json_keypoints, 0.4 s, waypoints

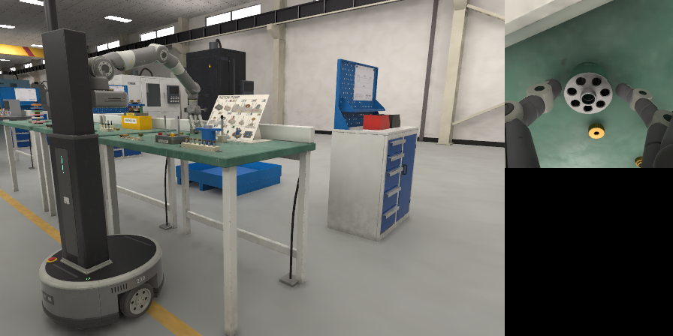R 775 46 884, 0 0 -100, -53 -85 0, 72, tips 0 -49 176, 30 125 157, 0 47 178, -30 121 160. Base. Camera -912 -1541 1065, 82 53 -20, 54 -84 0
{"arm": {"points": [774.4, 45.8, 1003.5, 799.2, 85.4, 883.7, 750.4, 6.9, 883.3], "thumb": [0.0, -48.9, 175.6], "index": [30.3, 124.5, 157.2], "middle": [0.0, 46.9, 177.9], "ring": [-30.3, 121.3, 160.0]}, "base": [0.0, 0.0, 0.000]}

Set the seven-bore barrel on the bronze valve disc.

{"arm": {"points": [774.6, 46.0, 998.1, 799.0, 84.5, 878.3, 751.6, 8.0, 877.8], "thumb": [0.0, -46.7, 172.6], "index": [30.3, 124.3, 157.0], "middle": [0.0, 44.3, 174.9], "ring": [-30.3, 125.1, 156.3]}, "base": [0.1, 0.0, 0.000]}
